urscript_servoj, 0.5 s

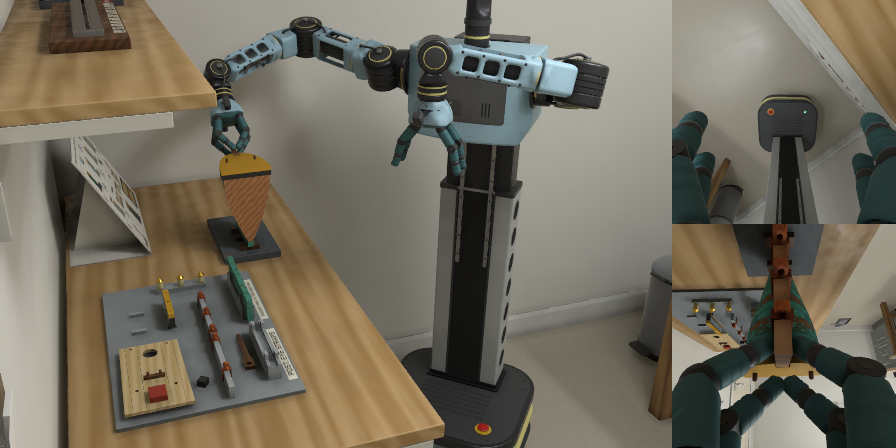R joints 59 114 -74 94 -29 63 9, 388 -503 240, 52 54 -66, -71 71 3, 9, tips 19 -13 130, 19 12 131, -19 6 132, -19 -7 132. L joints 104 18 -85 83 -78 101 -23, 473 29 311, 0 0 -100, 0 -100 0, 112, tips 19 66 131, 19 -66 131, -19 -66 131, -19 66 131. Torso joints 761. Base. Camera 1850 479 822, -82 -40 -41, -43 90 -1
servoj([1.0385, 1.9888, -1.2898, 1.6488, -0.5104, 1.1001, 0.1523]) # right
rq_move(235) # right
set_thumb([0.019, -0.013, 0.130]) # right
set_index([0.019, 0.012, 0.131]) # right
set_middle([-0.019, 0.006, 0.132]) # right
set_ring([-0.019, -0.007, 0.132]) # right
servoj([1.8166, 0.3107, -1.4755, 1.4507, -1.3549, 1.7654, -0.3982]) # left
rq_move(0) # left
set_thumb([0.019, 0.066, 0.131]) # left
set_index([0.019, -0.066, 0.131]) # left
set_middle([-0.019, -0.066, 0.131]) # left
set_ring([-0.019, 0.066, 0.131]) # left
set_torso([0.761])
set_base([0.000, 0.000, 0.0000])

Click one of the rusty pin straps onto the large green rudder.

servoj([1.0386, 1.9884, -1.2920, 1.6505, -0.5096, 1.0983, 0.1517]) # right
rq_move(194) # right
set_thumb([0.019, -0.021, 0.131]) # right
set_index([0.019, 0.021, 0.131]) # right
set_middle([-0.019, 0.021, 0.132]) # right
set_ring([-0.019, -0.021, 0.131]) # right
servoj([1.8170, 0.3118, -1.4752, 1.4521, -1.3545, 1.7656, -0.3978]) # left
